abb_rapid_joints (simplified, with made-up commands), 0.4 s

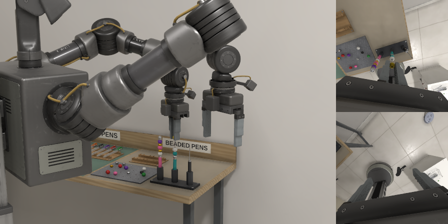R joints 143 46 -128 122 -76 31 158, 428 -346 278, 0 0 -100, 0 -100 0, 110. L joints 113 1 -115 79 -70 27 -17, 568 49 174, 0 0 -100, -8 -100 0, 14. Torso joints 668. Camera -478 -1349 640, 58 79 -21, 81 -59 -1
T_ROB_R: MoveAbsJ [143.3,46.3,-127.8,121.8,-75.5,31.3,157.5], v10, fine, tool0;
T_ROB_R: g_MoveTo 110.0;
T_ROB_L: MoveAbsJ [112.9,1.4,-115.4,79.2,-69.8,27.1,-17.2], v10, fine, tool0;
T_ROB_L: g_MoveTo 13.9;
Set_torso [668.3];

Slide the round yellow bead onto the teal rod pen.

T_ROB_L: MoveAbsJ [110.1,1.5,-116.0,79.6,-68.3,24.3,-16.5], v80, fine, tool0;
T_ROB_L: g_MoveTo 11.0;
